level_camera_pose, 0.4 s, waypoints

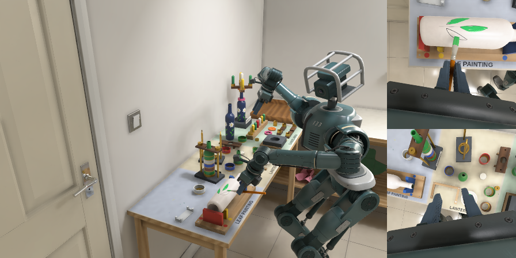R 300 625 1725, -43 90 5, 8 -2 100, 40. L 168 814 1262, -37 90 22, 63 7 78, 9. Base. Camera 1708, -1 38 92, 100 4 0
R575656681457590505508498600040 L542704566463590522563507578009 B500500500

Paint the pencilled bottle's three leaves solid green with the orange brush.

L539707565462590522562507578000
